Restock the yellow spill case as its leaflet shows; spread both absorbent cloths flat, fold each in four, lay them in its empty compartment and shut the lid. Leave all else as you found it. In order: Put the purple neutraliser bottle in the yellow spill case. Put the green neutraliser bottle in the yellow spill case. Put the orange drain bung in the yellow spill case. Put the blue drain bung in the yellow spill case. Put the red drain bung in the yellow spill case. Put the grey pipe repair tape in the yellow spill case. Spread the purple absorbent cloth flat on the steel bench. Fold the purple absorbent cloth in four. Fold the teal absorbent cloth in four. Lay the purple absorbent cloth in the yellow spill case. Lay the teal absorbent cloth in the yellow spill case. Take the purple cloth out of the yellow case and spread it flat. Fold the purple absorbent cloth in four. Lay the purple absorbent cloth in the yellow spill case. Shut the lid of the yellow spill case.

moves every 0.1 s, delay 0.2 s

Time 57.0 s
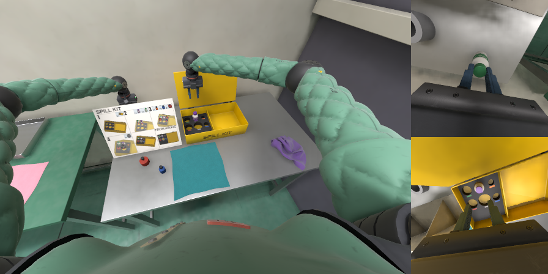C553 R484627432500600500599500512037e594565367 L372672442500600500402500478026e347562328 E495552

R501444499
R501445499
R504445504
R507450509500502500500
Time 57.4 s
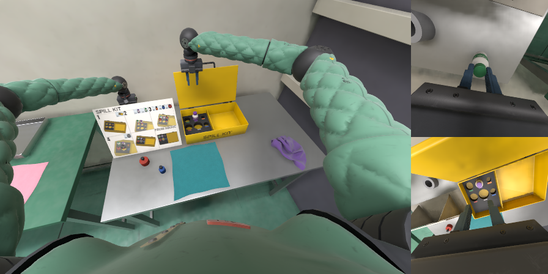C553 R484604432500600500599500512037e595553367 L372672442500600500402500478026e347562328 E495552

R509467511500508500500
R509483512500515500503
R510491514500518500500
R511493516500519500500
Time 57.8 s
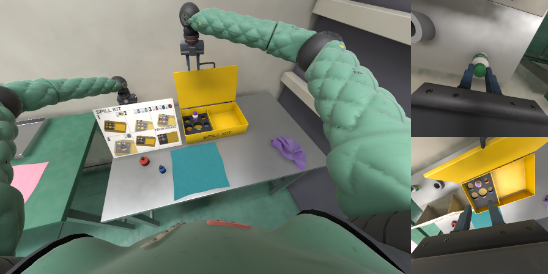C553 R488592438500600500600500497040e594546368 L372672442500600500402500478026e347562328 E495552

R512496517500519500495
R512498517500518500500
R513498519501518500500
R514498519501519500500
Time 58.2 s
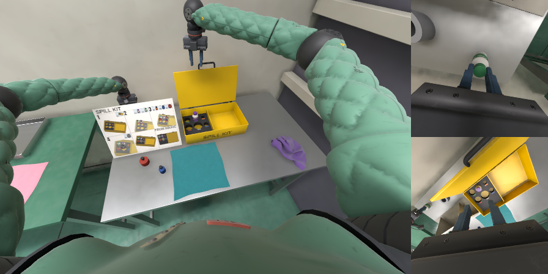C553 R492591445500600500595499470035e593545367 L372672442500600500402500478026e347562327 E495552

R514498519500519500500
R514499520500519500500
R513499520501518500500
R513498519501518500503
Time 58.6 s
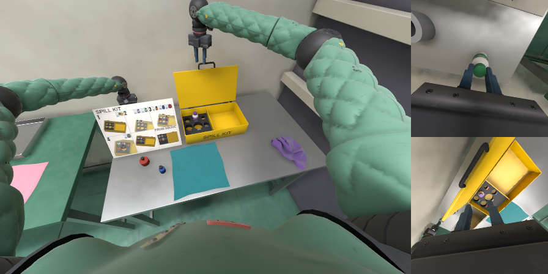C553 R497591453501600500585499447035e592545368 L372672442500600500402500478026e347562327 E495552

R513498519501518500500
R513498519500518500500
R513498520500519501496
R513498519501519501500
